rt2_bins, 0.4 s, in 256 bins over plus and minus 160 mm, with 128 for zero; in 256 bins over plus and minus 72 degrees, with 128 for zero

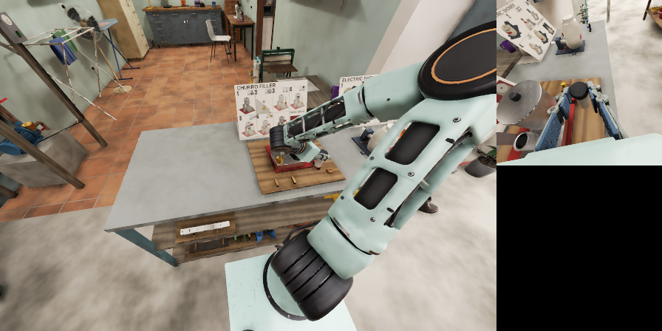R 419 -271 169, 21 -79 -57, -97 -25 -1, 36. Base. Camera -4 121 656, 64 -12 -75, -19 -98 0

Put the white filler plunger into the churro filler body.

0 149 185 153 128 127 118 209 128 128 128
